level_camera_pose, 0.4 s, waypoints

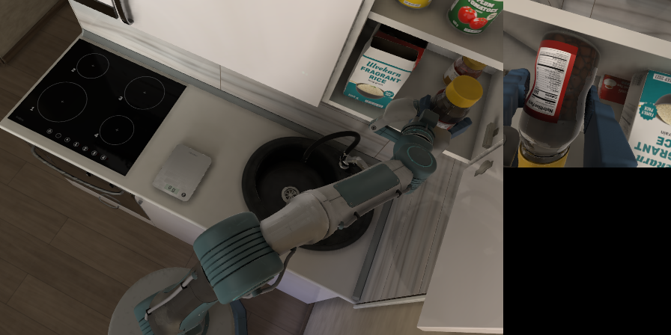R 457 691 474, 48 32 82, -86 0 50, 83. Camera 1414, 6 92 40, 100 -6 0
R614673368548532582414500550083

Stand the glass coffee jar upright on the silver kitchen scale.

R614671368548532582414500551074
